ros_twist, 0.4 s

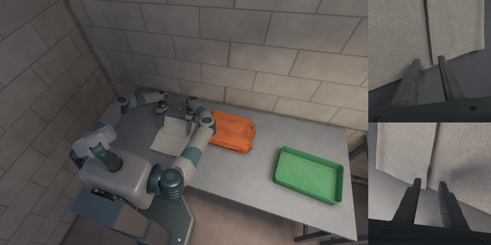R 603 -106 47, -56 -1 -83, 83 1 -56, 31. L 606 128 45, -56 0 -83, -83 -2 56, 31. Base. Camera -136 -463 1342, 52 26 -81, 32 -94 -10

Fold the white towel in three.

right_twist: {linear: {x: 0.115, y: -0.001, z: 0.013}, angular: {x: 0.00, y: -0.45, z: 0.00}}
right_gripper: {position: 0.037}
left_twist: {linear: {x: 0.114, y: 0.000, z: 0.012}, angular: {x: 0.00, y: -0.45, z: 0.00}}
left_gripper: {position: 0.037}
cmd_vel: {linear: {x: 0.000, y: 0.000}, angular: {z: 0.000}}
